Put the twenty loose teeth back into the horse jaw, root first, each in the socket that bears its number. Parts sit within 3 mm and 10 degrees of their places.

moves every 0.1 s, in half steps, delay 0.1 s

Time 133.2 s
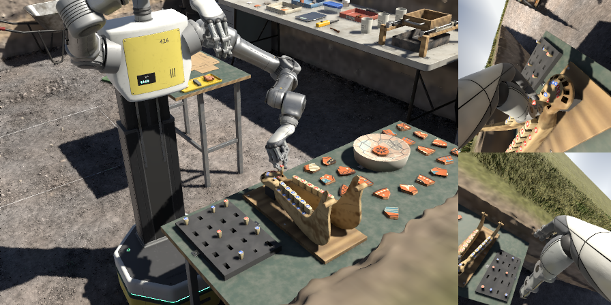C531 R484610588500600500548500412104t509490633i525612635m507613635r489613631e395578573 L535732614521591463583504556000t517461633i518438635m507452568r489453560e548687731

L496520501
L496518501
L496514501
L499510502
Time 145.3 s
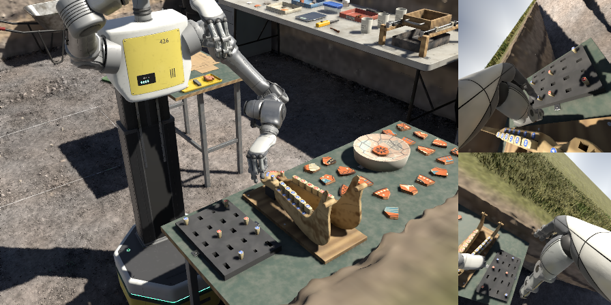C531 R484610588500600500548500412104t509490633i525612635m507613635r489613631e395578573 L512729592505597474553519583012t515469634i516430636m507453580r489457571e532709708

L465506463505470521500
L465508465505470521500e440538461
L467508464505470521500e436536461
L468508466505472521500
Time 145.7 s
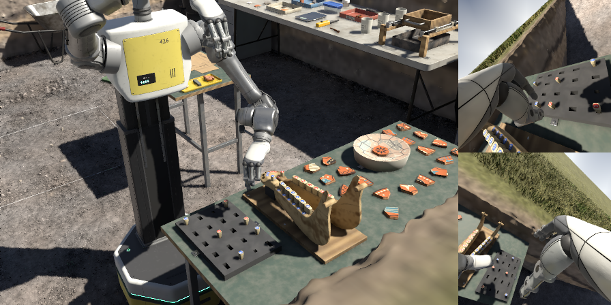C531 R484610588500600500548500412104t509490633i525612635m507613635r489613631e395578573 L504730584492597478530523593012t515469634i516430636m507453580r489457571e520717700

L468510466503472522500
L468512466503470524500
L468512466505470523500
L467514464505472521500e445514467
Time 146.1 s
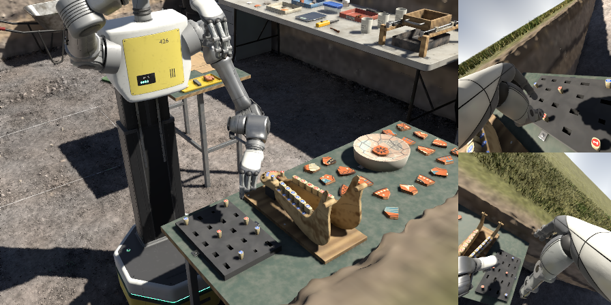C531 R484610588500600500548500412104t509490633i525612635m507613635r489613631e395578573 L497733576480596478505523597012t515469634i516430636m507453580r489457571e507723693

L467514464505472521500e467506475
L465516465505470521500e485500479
L465518465503470522500e491498479
L465520465503470522500e491498478
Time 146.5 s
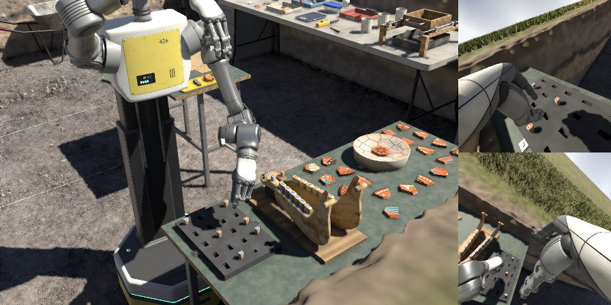C531 R484610588500600500548500412104t509490633i525612635m507613635r489613631e395578573 L490736568468592477480517596012t515469634i516430636m507453580r489457571e499725687

L465520463505472523500e488496474
L462528461505472523500e485496473
L463538465503472522500e484498477
L474552475503474520500e491500488
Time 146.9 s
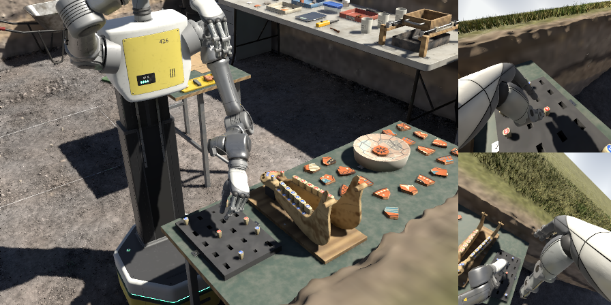C531 R484610588500600500548500412104t509490633i525612635m507613635r489613631e395578573 L482742560458587473457508590012t515469634i516430636m507453580r489457571e496724682

L484558485502478516500e501498494
L492550494502488510500e514494499
L498536500e522492499
L501520504e516494500
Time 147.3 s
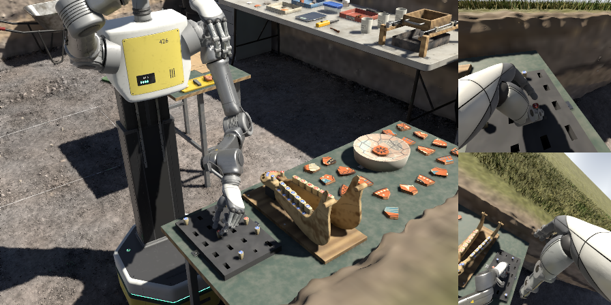C531 R484610588500600500548500412104t509490633i525612635m507613635r489613631e395578573 L478753555453582468444500583012t515469634i516430636m507453580r489457571e496724680

Le508498498
hold
hold
hold
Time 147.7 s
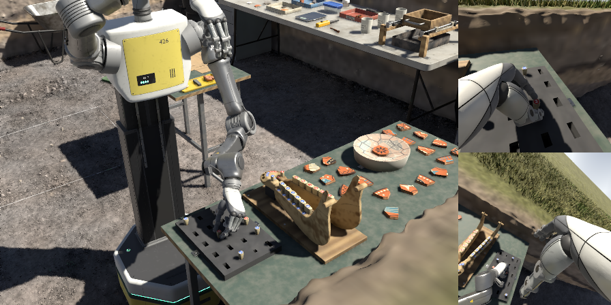C531 R484610588500600500548500412104t509490633i525612635m507613635r489613631e395578573 L478756555452582468444500583012t515469634i516430636m507453580r489457571e499723681

hold
hold
L502498501
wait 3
Lt500497500i500504500
Lt501496500i501505500
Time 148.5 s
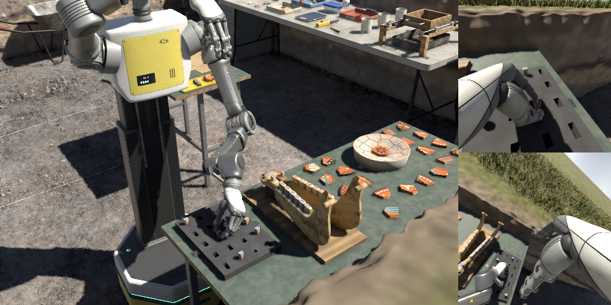C531 R484610588500600500548500412104t509490633i525612635m507613635r489613631e395578573 L479755555452582468444500583012t515469634i516430636m507453580r489457571e499723681

Lt501496500i501506500
Lt501496500i501506500
Lt501497500i500504500
Lt501497500
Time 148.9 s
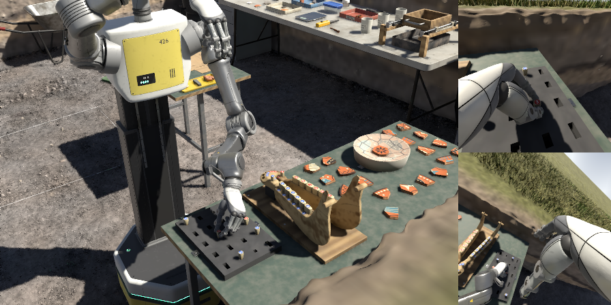C531 R484610588500600500548500412104t509490633i525612635m507613635r489613631e395578573 L479755555452582468444500583004t516465634i517436636m507453580r489457571e499723681

Lt500498499i500504498
Lt501492497i502511496m500500497r500499498
Lt501485495i503516494r500500497
Lt501483494i502516494m500500496r500500497
